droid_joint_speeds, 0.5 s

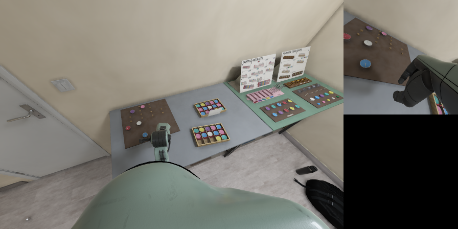R joints 12 -8 140 -7 -95 9, 458 -86 940, 1 0 -100, 92 -40 1, 12, tips 19 35 149, 21 79 150, 8 53 90, -13 48 79. Torso joints 661. Base. Head -20 52. Camera 101 -26 1635, 58 -21 -79, -34 -94 0

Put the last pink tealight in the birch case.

[-0.13, 0.23, -0.24, -0.08, 0.00, 0.10, 0.90, 0.000, 0.000, 0.000, 0.000, 0.000, 0.000, 0.000, 0.000, 0.000, 0.000, 0.000, 0.000, 0.000, 0.000, 0.000, 0.000, 0.00, 0.00]
